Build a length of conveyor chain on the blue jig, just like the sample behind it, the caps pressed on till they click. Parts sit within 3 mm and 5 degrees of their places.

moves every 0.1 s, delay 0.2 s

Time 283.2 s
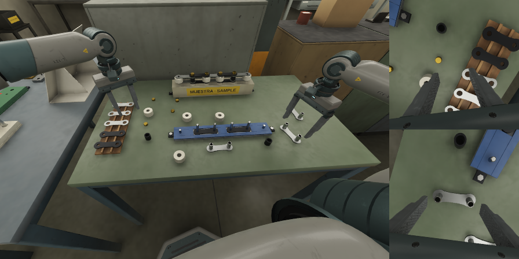C549 R611627362500600500465500594110e658561292 L432610374500600500419500441063e385537303

R500515499
R499506499501500500470
hold
hold
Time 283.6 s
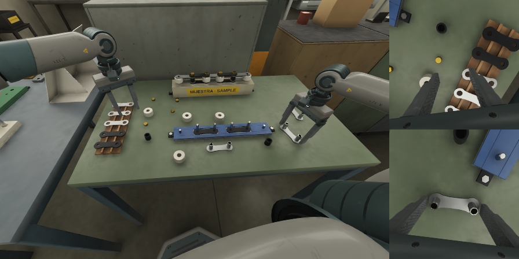C549 R611632362500600500465500594092e658561291 L432610374500600500419500441063e385537303

hold
R500498498500499500500
R500492498500498500500
R499483499500496500500
R494469500500488500500
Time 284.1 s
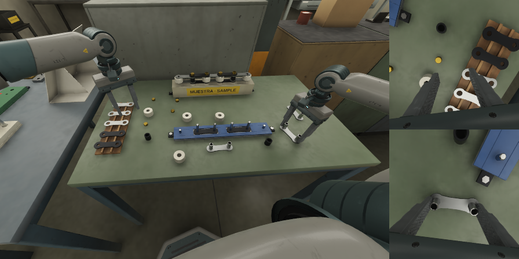C549 R611632362500600500464500593092e658561291 L431610374500600500419500441063e385537303

R488458501500477500500
R474454503500464500500
R460457504500454500500
R448468506500448499500
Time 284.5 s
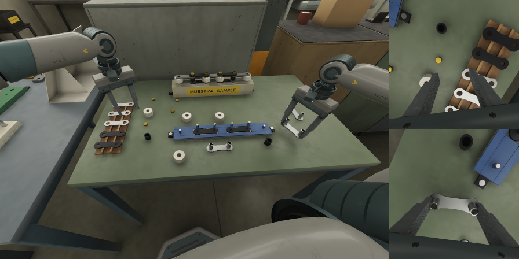C549 R608620363500600501445499583092e658559294 L431610374500600500419500441063e385537303

R442480506499445499500
R439489507499446500500e476470547
R439495506499450500500e473469547
R445498506500459501500
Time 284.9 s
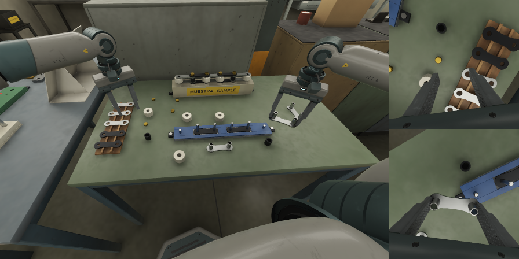C549 R588613366501600500404501529092e652551308 L432611374500600500419500441063e385538303

R454500504500469501500
R468503502500481501500
R481506501500489500500
R491505500
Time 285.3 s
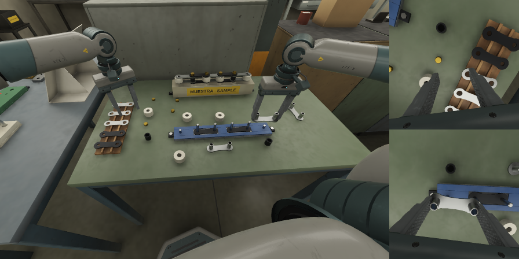C549 R573613367501600500400501495092e644542320 L432610374500600500419500441063e385537302

hold
R498500499501500501500
hold
hold
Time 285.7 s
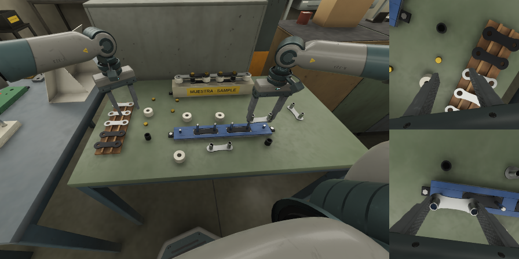C549 R572614367500600500400500493092e643542321 L432610374500600500419500441063e385537303

hold
R500499499
R499500500
R499502500499501499500
R499504500
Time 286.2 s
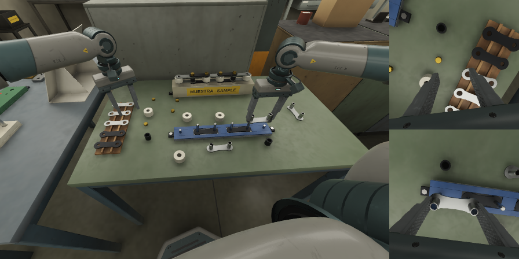C549 R572615368500600500400500493092e643542321 L432610374500600500419500441063e385537303

R499505499
R499506499
R500505498
R500506498
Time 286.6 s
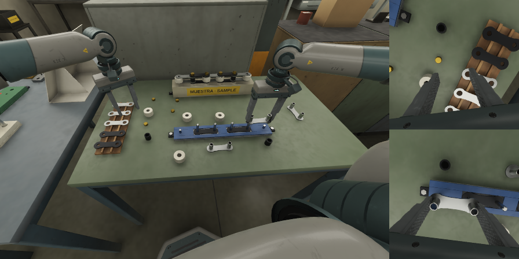C549 R572617368501600499400501494092e642542322 L432610374500600500419500441063e385537303

R500506498
R499506499
R499506499
R499505499
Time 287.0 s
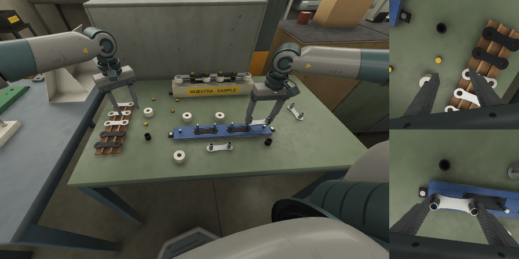C549 R572620368501600499400501494092e642543322 L432610374500600500419500441063e385537303

R500505499
R500505499
R500506499
R499506499
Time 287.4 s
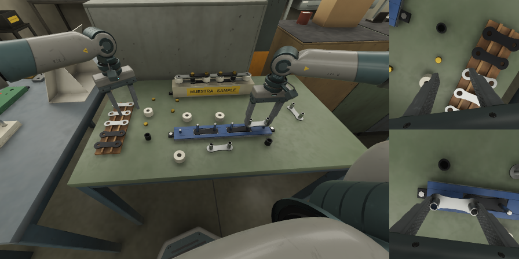C549 R572622368501600499400501494092e642544322 L432610374500600500419500441063e385537303

R499506499
R499506499501500500500
R500505499
R500506499
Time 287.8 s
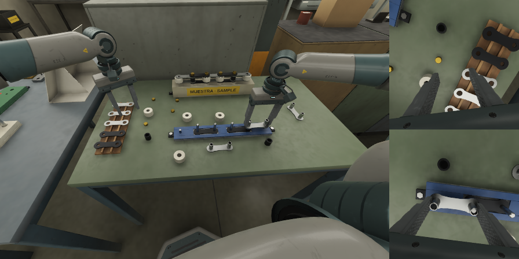C549 R572624368501600499400501494092e642544323 L432610374500600500419500441063e385537303

R499506499
R499506499
R499505499
hold
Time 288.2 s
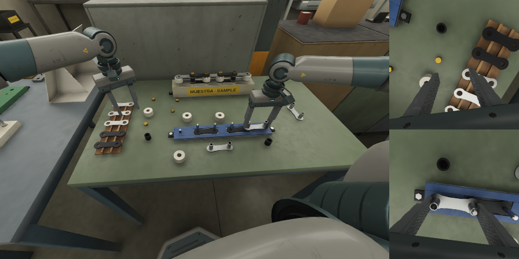C549 R572627368501600500400501494092e642545323 L432610374500600500419500441063e385537303

hold
R499500499500500500511
hold
hold
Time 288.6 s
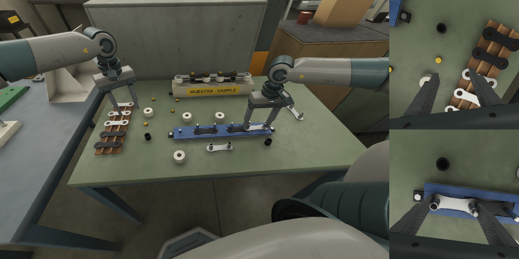C549 R572628368500600500400500494103e642545323 L432610374500600500419500441063e385537303

R500495498
R500487498
R503475500500502500500e502493497
R507463502500506500500e504491494
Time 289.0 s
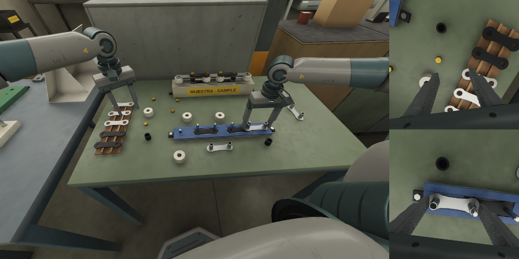C549 R572627368501600500400501494103e642545323 L432610374500600500419500441063e385537303

R522462510500515500500e508494488
R540469519500527500500
R557480526500538500500
R566489530500546500504
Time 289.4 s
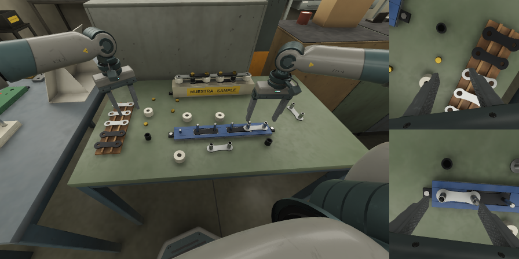C549 R578615371500600500400500508103e645543319 L432610374500600500419500441063e385537303

R569495532500552499500
R569498533500555499500
R569499533501555499500
R570499532501554499504
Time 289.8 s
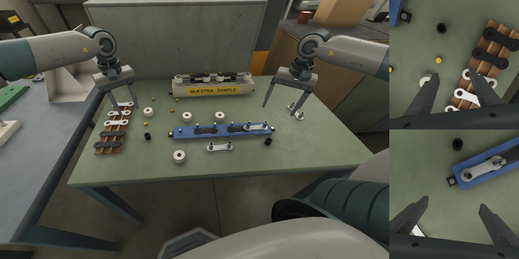C549 R599613382499600499420500560107e649547313 L432610374500600500419500441063e385537303

R567500531501549498500e497496504
R562502529501541498500
R551504524501531498500
R538507517501521498500
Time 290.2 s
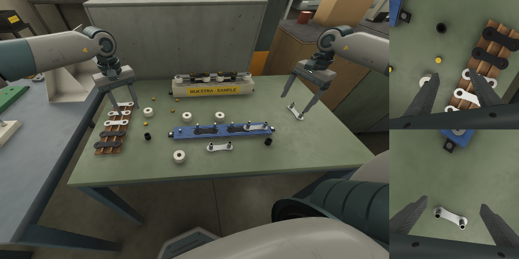C549 R624614394499600499470500595111e649548312 L431610374500600500419500441063e385537303

R523507510501512499500
R511504505
R504501501501502499500
hold
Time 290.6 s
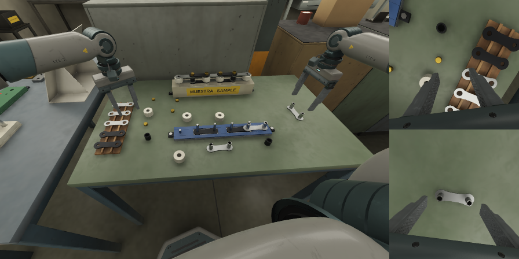C549 R632616398500600500484500599111e648547314 L431610374500600500419500441063e385537302

hold
R500500499
R500508499
R500517499
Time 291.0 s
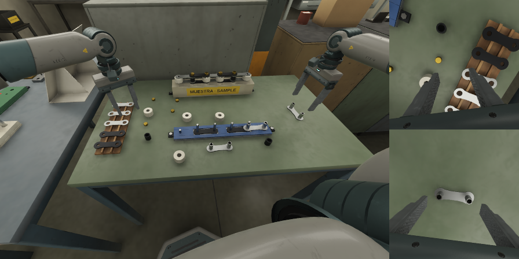C549 R632616398500600500484500599111e648547314 L431610374500600500419500441063e385537302

R499529499
R499536499
R499535498
R500527498
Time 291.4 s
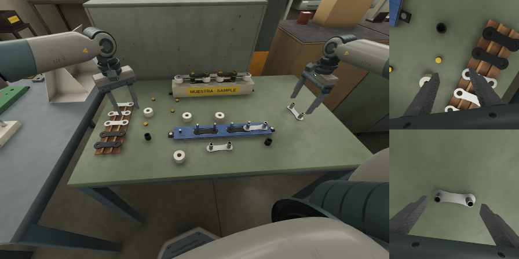C549 R632626398501600500484500599111e648549314 L432610374500600500419500441063e385537302

R500515498
R499506499500500500469
hold
R499499499
